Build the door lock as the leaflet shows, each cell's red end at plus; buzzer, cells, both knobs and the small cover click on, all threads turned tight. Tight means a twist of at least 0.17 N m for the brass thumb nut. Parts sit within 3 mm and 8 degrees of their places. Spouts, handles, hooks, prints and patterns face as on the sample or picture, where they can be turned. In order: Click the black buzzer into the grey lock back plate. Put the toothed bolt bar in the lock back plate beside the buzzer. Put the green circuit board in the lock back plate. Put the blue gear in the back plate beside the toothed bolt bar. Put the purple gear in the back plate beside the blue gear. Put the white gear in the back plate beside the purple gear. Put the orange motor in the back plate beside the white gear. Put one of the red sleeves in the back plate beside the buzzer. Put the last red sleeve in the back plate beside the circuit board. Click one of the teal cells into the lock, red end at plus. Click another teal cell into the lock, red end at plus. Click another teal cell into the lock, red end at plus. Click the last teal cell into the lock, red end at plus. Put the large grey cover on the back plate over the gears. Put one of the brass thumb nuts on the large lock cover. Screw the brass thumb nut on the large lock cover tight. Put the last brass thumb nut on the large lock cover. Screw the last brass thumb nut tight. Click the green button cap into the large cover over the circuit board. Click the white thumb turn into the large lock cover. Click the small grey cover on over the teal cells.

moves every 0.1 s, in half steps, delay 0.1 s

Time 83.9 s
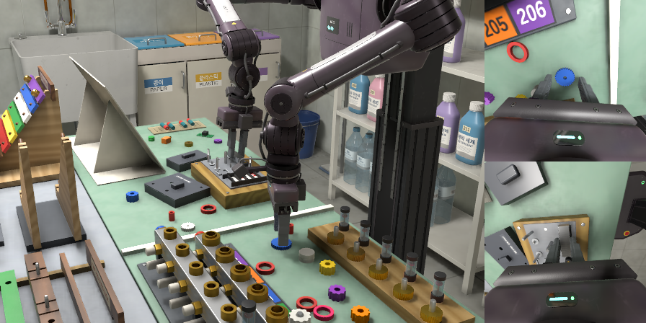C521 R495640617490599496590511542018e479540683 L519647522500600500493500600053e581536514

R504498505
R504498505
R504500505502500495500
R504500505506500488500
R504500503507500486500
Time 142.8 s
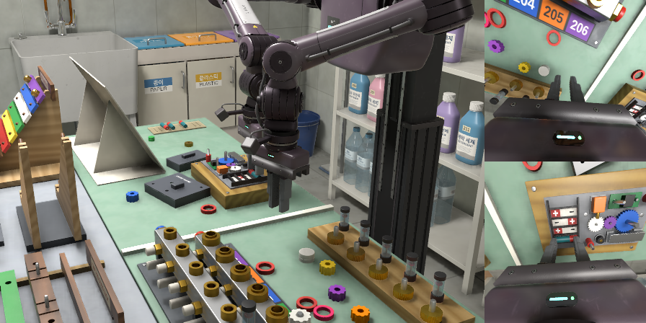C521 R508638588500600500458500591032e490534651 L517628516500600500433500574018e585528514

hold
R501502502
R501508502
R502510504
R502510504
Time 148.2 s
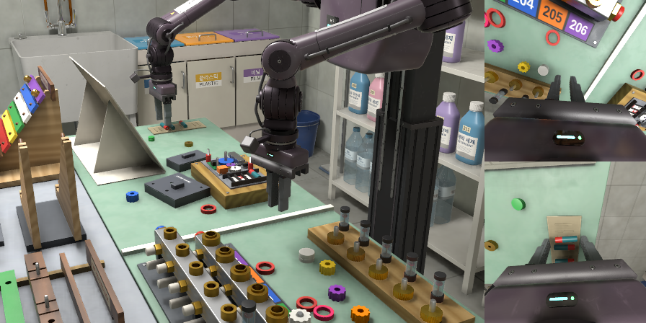C521 R436646711500600500451500587061e495538736 L517628517500600500433500574018e585528514

hold
hold
R503498501500500500479
hold
hold
R502498499
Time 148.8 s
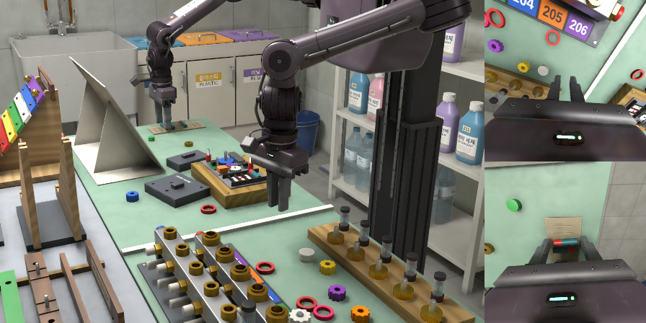C521 R436649711500600500451500587061e495539736 L517628517500600500433500574018e585528514

hold
hold
hold
R503498501501500502490
hold
hold
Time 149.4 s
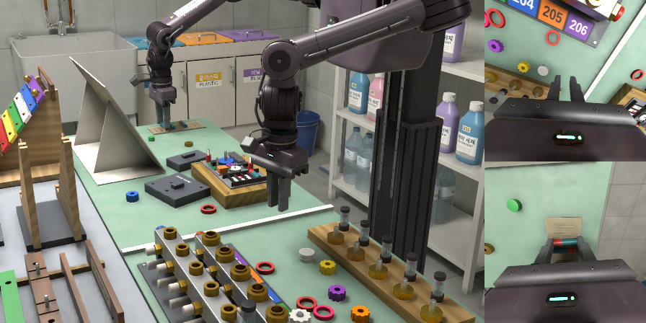C521 R436649711500600500451500587047e495539736 L517628517500600500433500574018e585528514

hold
R504492498
R505480496
R509460487
R518440472
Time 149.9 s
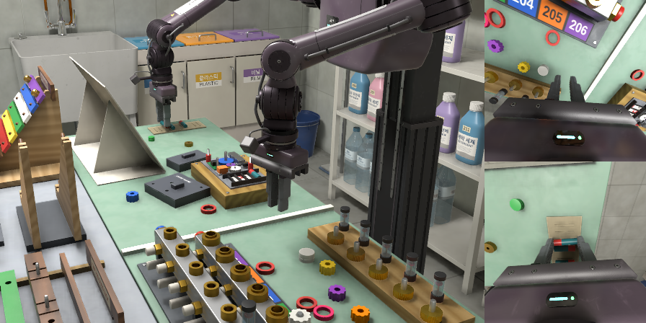C521 R436646710500600500451500587047e495539737 L517628517500600500433500574018e585528514

R533430443
R548430415499502498500
R557440400e492478488
R557456396
R559474395502502499500
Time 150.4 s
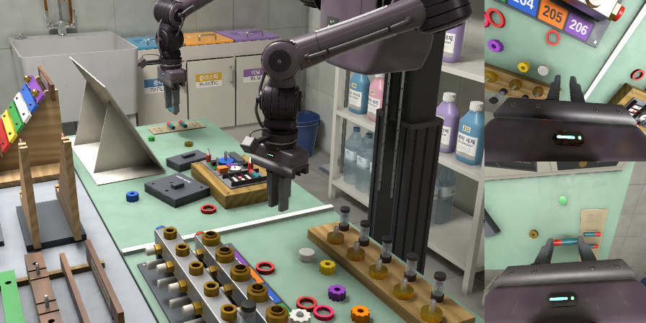C521 R447629690500600500452500588047e497533739 L517628517500600500433500574018e585528514

R559490395
R559498395499502498500
R559500395
R559500395e461496432
R559498395498502501500e463492422
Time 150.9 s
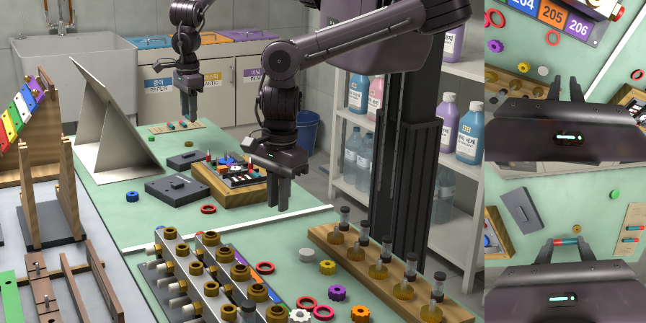C521 R463627661500600500453500589047e489532727 L517628517500600500433500574018e585529514

R559498395
R560500397500502500500e470494404
R557498396e476486394
R555498397500502500500e484492395
R558500398e491506396
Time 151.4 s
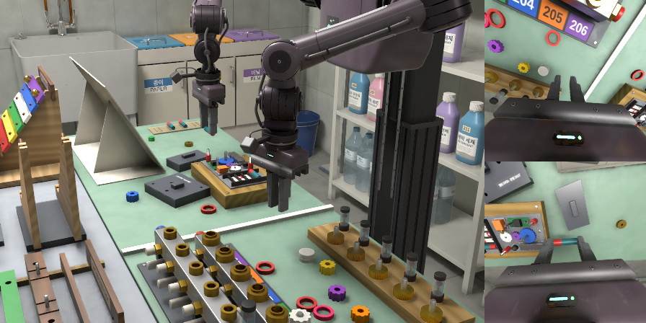C521 R478627631500600501455499589047e481529702 L517628517500600500433500574018e585528514

R560498397498502501500e502498386
R558498398e511488387
R556498398e520494389
R556500398499502498500
R554500404
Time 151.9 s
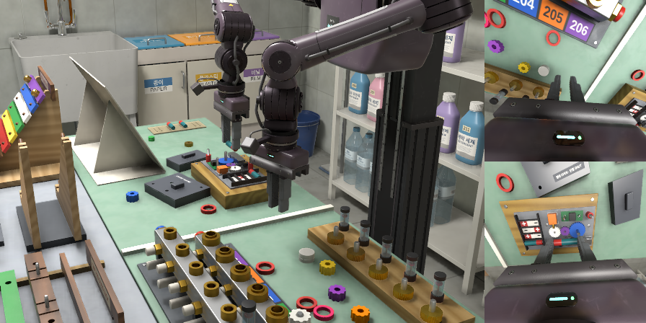C521 R494627602500600501456499590047e482528672 L517628516500600500433500574018e585528514

R547508421498502501500
R534522442
R519534469
R507538492
R501526502
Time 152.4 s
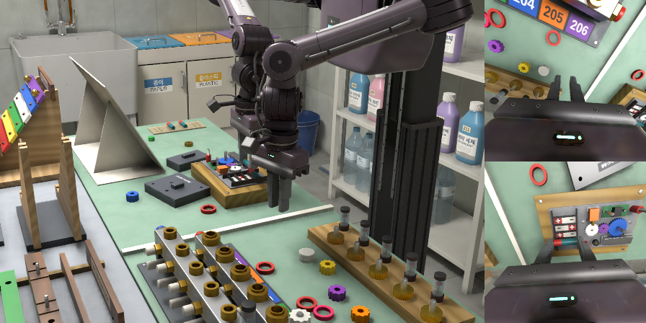C521 R503633585500600500458500591047e489534652 L517628516500600500433500574018e585528514

R499510503
hold
hold
hold
hold
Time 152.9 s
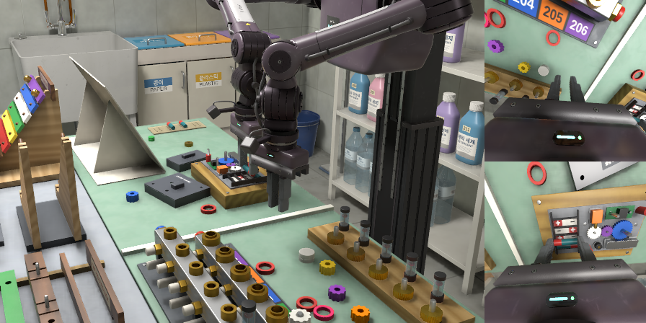C521 R503636585500600500458500591047e490536652 L517628516500600500433500574018e585528514

R501498506
hold
R500498504
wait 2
R502502504
R502504504
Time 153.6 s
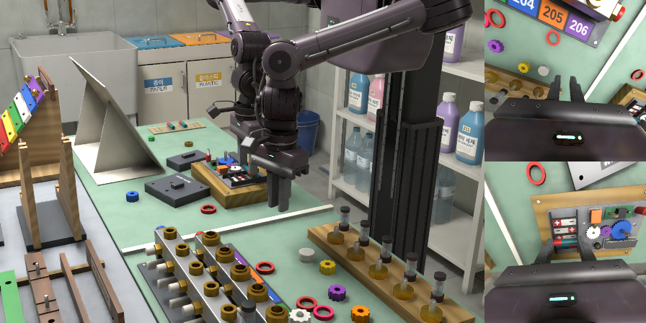C521 R503636586500600500458500591047e489536652 L517628516500600500433500574018e585528514

R502508504
R502512504
R502514504
R501510502
R499504503
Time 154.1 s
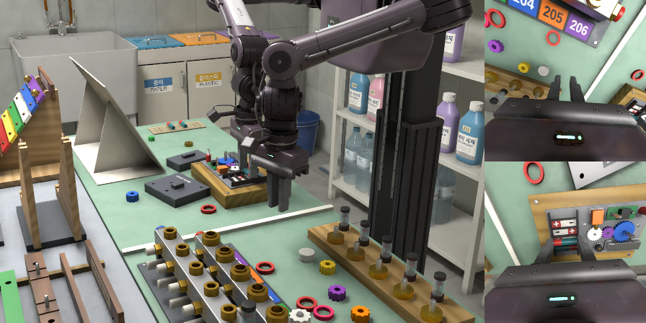C521 R503638586500600500458500591047e490538652 L517628516500600500433500574018e585528514

hold
R500500504
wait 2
R502500504500500500510
R502500504500500500504
R502496504
R500490504
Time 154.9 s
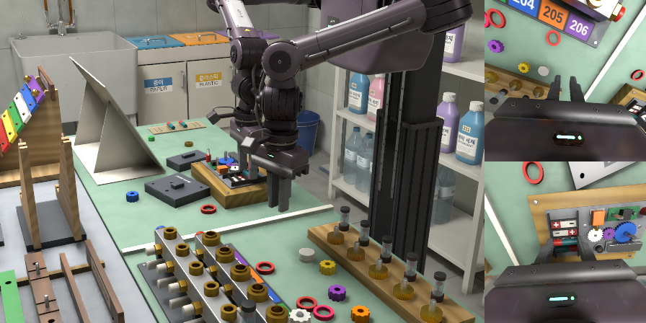C521 R503639586500600500458500591049e490538652 L517628516500600500433500574018e585528514

R501488502
hold
hold
R501498502500500500481
hold
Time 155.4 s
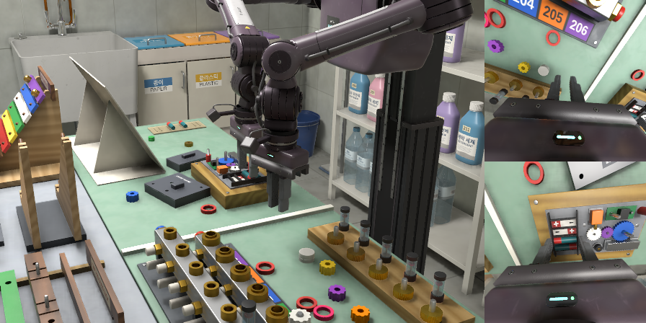C521 R503638586500600500458500591051e490537652 L517628516500600500433500574018e585528514

hold
hold
R502500504
R502504504
R502508504
R501510502
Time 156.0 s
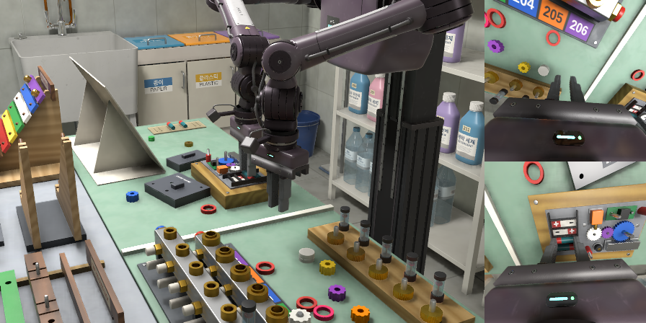C521 R503638586500600500458500591032e490537652 L517628516500600500433500574018e585528514

R501510502
R501512502
hold
hold
R501506502
R501500502
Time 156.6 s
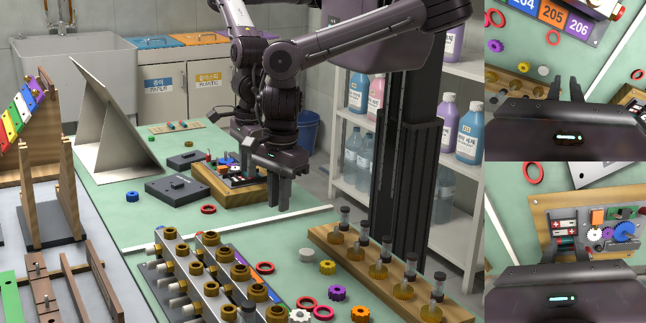C521 R503638586500600500458500591032e490538651 L517628517500600500433500574018e585528514

R501492502
R500482504
R500464509
R497452517500500500529
R486460544
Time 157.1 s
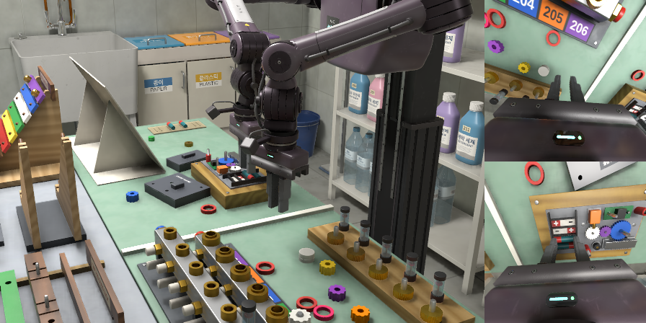C521 R503635586500600500458500591032e489536653 L517628516500600500433500574018e585528514

R474478572e471476565
R463490595e469480583
R458496608e471484598
R458500613
R459500614
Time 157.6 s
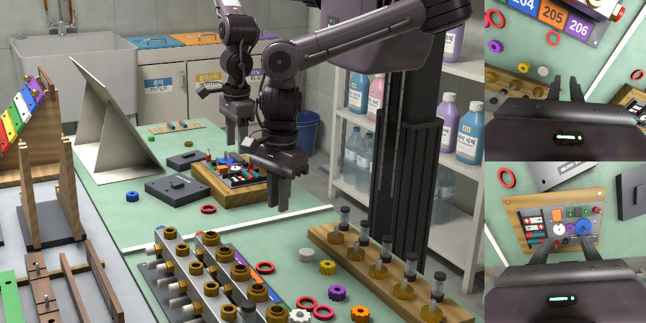C521 R495629606500600500458500591061e482529673 L517628517500600500433500574018e585528514

R461498614
R458498613
R456500614e512492605
R457500615e521492605
R458500613e528498602
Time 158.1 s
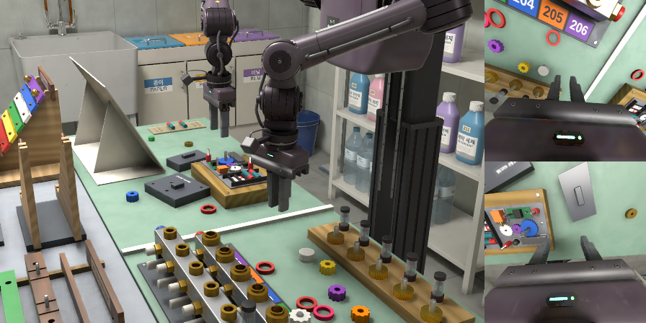C521 R483629637500600500458500591061e481527704 L517628516500600500433500574018e585528514

R458500613e535500594
R458498613
R458498613
R458500613
R458500613
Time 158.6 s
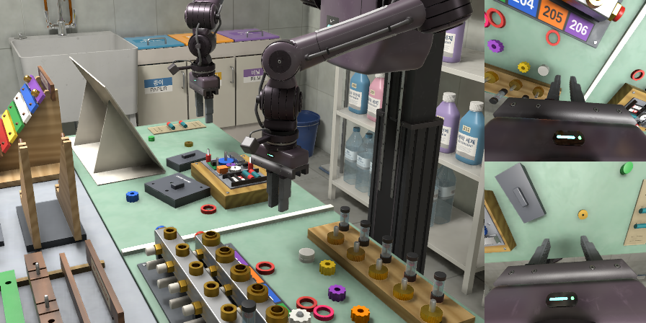C521 R471629668500600500457500591061e492528732 L517628517500600500433500574018e585528514

R458500613
R458504613
R457522611
R459540610
R463554599
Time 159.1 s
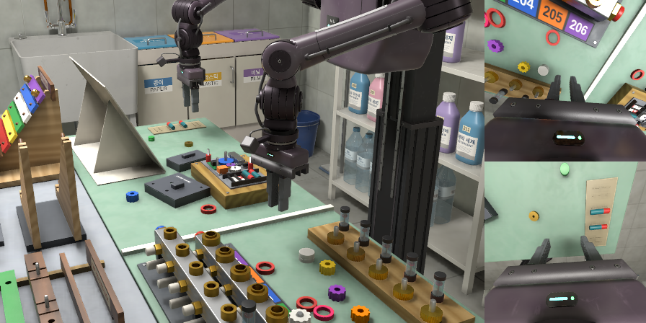C521 R459631699500600500458500591061e506534748 L517628517500600500433500574018e585528514

R470558581e504524503 Le496500500
R482546551
R494530525
R496512506
hold
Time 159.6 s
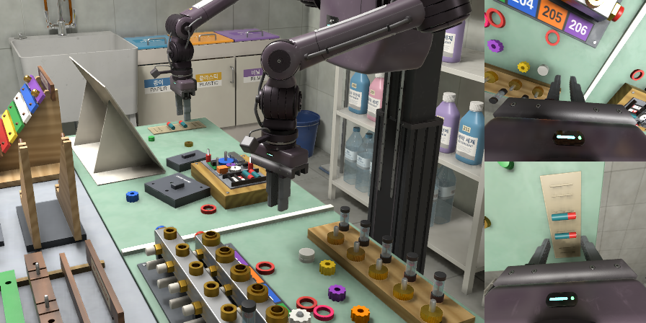C521 R451644718501600500458500591061e508538749 L517628517500600500433500574018e585528514

hold
hold
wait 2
R504498498
R505498496
hold
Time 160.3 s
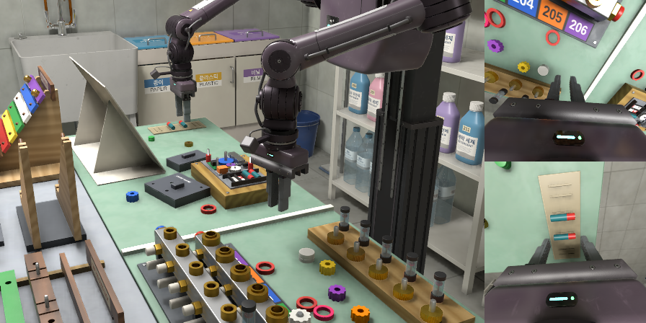C521 R451645718500600500458500591061e508538749 L517628517500600500433500574018e585528514

hold
hold
R500506500
R498514501
R500516500
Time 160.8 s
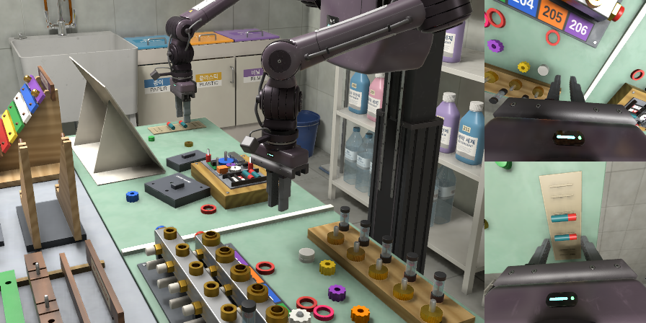C521 R451646717500600500457500591061e507538749 L517628517500600500433500574018e585528514

R503514501
R503508501
hold
R502498499
R502498499500498500479
hold
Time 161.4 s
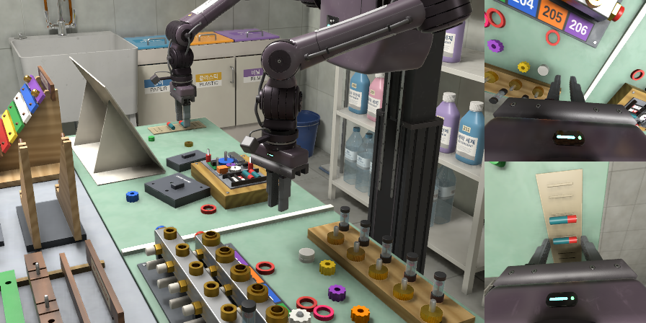C521 R451649717500600500458500591061e506539748 L517628517500600500433500574018e585528514

hold
hold
hold
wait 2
R503498501498500501490
hold
